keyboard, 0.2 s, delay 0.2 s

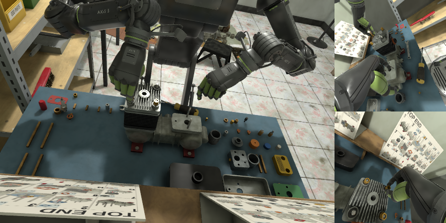R -24 436 426, -1 100 -1, -22 -2 -98, 1, tips 15 35 124, 17 58 125, 7 45 62, -10 43 56, -22 42 51. L 233 480 518, 0 100 0, 95 0 30, 39, tips 15 -10 124, 15 -84 125, 7 -43 74, -10 -40 66, -21 -39 60. Base. Camera 662, 13 74 66, 98 -18 0

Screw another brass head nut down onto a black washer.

R> q11 x1 thumb -3 -13 4 index -1 12 4
